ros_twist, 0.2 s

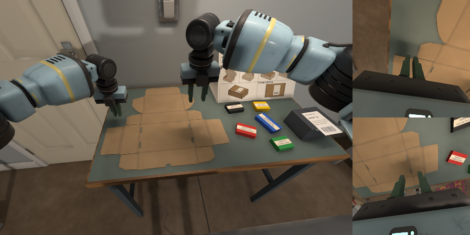R 577 -125 179, -1 -3 -100, 0 -100 3, 34. L 649 194 66, 0 4 -100, 0 -100 -4, 8. Base. Head -6 47. Camera 187 -9 505, 68 -7 -73, -11 -99 0

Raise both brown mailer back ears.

right_twist: {linear: {x: 0.118, y: -0.123, z: -0.189}, angular: {x: -0.08, y: -0.03, z: -0.04}}
right_gripper: {position: 0.016}
left_twist: {linear: {x: -0.001, y: -0.002, z: -0.047}, angular: {x: 0.00, y: 0.00, z: 0.00}}
left_gripper: {position: 0.000}
cmd_vel: {linear: {x: 0.000, y: 0.000}, angular: {z: 0.00}}
head: {pan: 0.00, tilt: 0.00}
